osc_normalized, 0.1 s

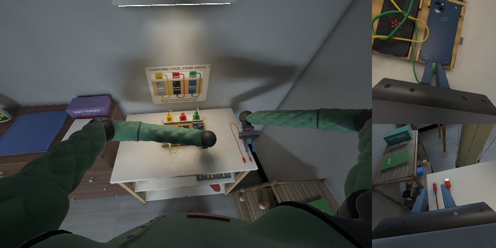R 509 -460 851, -82 0 -57, 0 100 0, 34. L 602 -165 844, 46 0 -89, -1 -100 0, 11. Base. Head -6 50. Camera 138 -14 1612, 63 -6 -77, -10 -99 0

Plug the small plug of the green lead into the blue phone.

[0.003, 0.000, -0.002, 0.000, 0.000, 0.000, 0.38, -0.008, -0.002, -0.001, 0.003, 0.003, -0.002, 0.46, 0.000, 0.000, 0.000, 0.000, 0.000]
